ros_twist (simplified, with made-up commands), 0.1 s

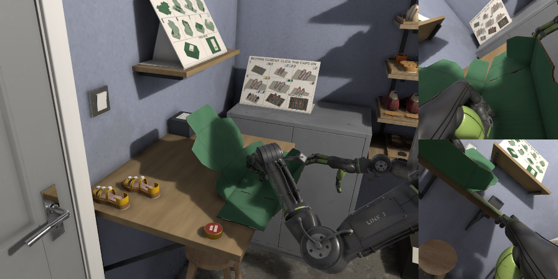R 353 -246 849, 56 6 -83, 83 5 56, 96, tips 15 -36 106, 21 130 107, 4 130 108, -13 130 105, -31 125 83. L 520 6 935, 11 -22 -97, -46 85 -25, 0, tips 21 -44 80, 17 -48 125, 6 -43 75, -10 -40 66, -22 -38 60. Base. Camera 239 960 1515, 41 -81 -41, -89 -46 1

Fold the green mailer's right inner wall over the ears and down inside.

right_twist: {linear: {x: 0.170, y: 0.006, z: 0.005}, angular: {x: 0.00, y: -0.08, z: 0.19}}
right_gripper: {position: 0.096}
right_thumb: {thumb_x: 0.000, thumb_y: 0.000, thumb_z: 0.000}
right_index: {index_x: 0.000, index_y: 0.000, index_z: 0.000}
right_middle: {middle_x: 0.000, middle_y: 0.000, middle_z: 0.000}
right_ring: {ring_x: 0.000, ring_y: 0.000, ring_z: 0.000}
right_little: {little_x: 0.000, little_y: 0.000, little_z: 0.000}
left_twist: {linear: {x: 0.000, y: 0.000, z: 0.000}, angular: {x: 0.00, y: 0.00, z: 0.00}}
left_gripper: {position: 0.000}
left_thumb: {thumb_x: 0.000, thumb_y: 0.000, thumb_z: 0.000}
left_index: {index_x: 0.000, index_y: 0.000, index_z: 0.000}
left_middle: {middle_x: 0.000, middle_y: 0.000, middle_z: 0.000}
left_ring: {ring_x: 0.000, ring_y: 0.000, ring_z: 0.000}
left_little: {little_x: 0.000, little_y: 0.000, little_z: 0.000}
cmd_vel: {linear: {x: 0.000, y: 0.000}, angular: {z: 0.00}}
